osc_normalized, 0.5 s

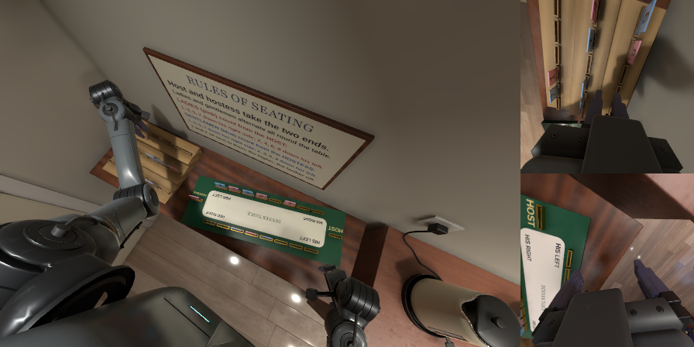R 252 -204 935, 0 0 -100, -69 -73 0, 94. L 332 687 968, 0 0 -100, 99 15 0, 20. Base. Camera 207 31 1672, 31 20 -93, 55 -84 0

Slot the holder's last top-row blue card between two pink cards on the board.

[0.000, 0.000, 0.000, 0.000, 0.000, 0.000, -1.00, 0.130, 0.674, 0.027, -0.006, 0.004, -0.062, 0.58, 0.000, 0.000, 0.000]
